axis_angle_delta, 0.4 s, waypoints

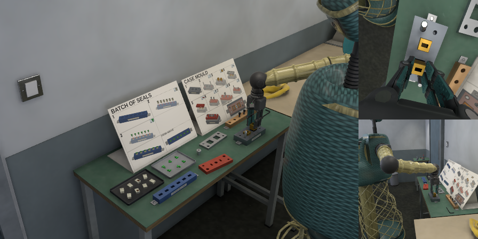R 385 -593 71, 0 0 -100, 91 -41 0, 28. Base. Camera 172 1103 1058, 29 -81 -50, -94 -34 0

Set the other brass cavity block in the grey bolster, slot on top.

position: 0.0 0.1 -1.1; rotation: 0.35 -0.94 0.01 0.5; gripper: 0.0
base: 0.0 0.0 0.0
